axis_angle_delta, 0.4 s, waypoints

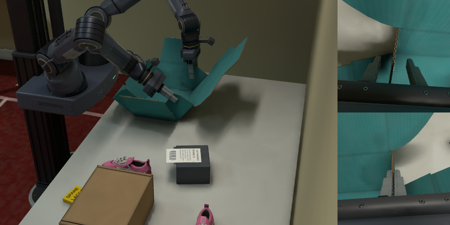R 510 -136 106, 83 0 -57, 0 -100 0, 2. L 524 116 90, 10 -2 -99, -1 -100 1, 50. Base. Camera 962 -1692 1046, -25 81 -53, 96 28 -2

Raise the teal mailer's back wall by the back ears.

right position: -0.2 0.1 -0.2; rotation: -0.02 -1.00 -0.04 2.0; gripper: 0.0
left position: -0.2 -0.1 0.0; rotation: 0.54 0.07 0.84 0.5; gripper: 1.0
base: 0.0 0.1 0.0
